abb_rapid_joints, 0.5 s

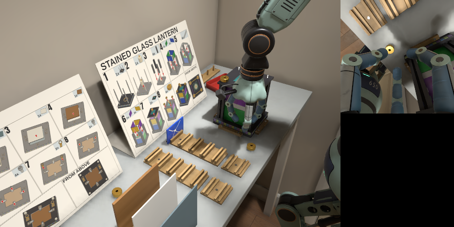R joints -15 5 135 -6 30 92, 290 82 880, 0 -1 -100, 32 -95 1, 38, tips 0 -27 146, 23 14 146, -23 13 147. Torso joints 216. Base. Camera 158 774 1396, 39 -71 -58, -89 -46 -3
MoveAbsJ [-15.3,5.0,135.4,-6.4,30.0,92.1], vmax, fine, tool0;
g_MoveTo 38.0;
Set_thumb [0.0,-27.3,146.5];
Set_index [23.3,13.5,146.1];
Set_middle [-23.2,13.4,146.9];
Set_torso [216.0];
Set_base [0.0,0.0,0.0];

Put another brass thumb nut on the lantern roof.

MoveAbsJ [-15.7,11.7,141.9,-9.9,17.2,64.7], vmax, fine, tool0;
Set_thumb [0.0,-26.7,146.1];
Set_index [24.1,13.5,146.2];
Set_middle [-23.1,13.5,146.9];
Set_base [0.0,0.1,0.0];
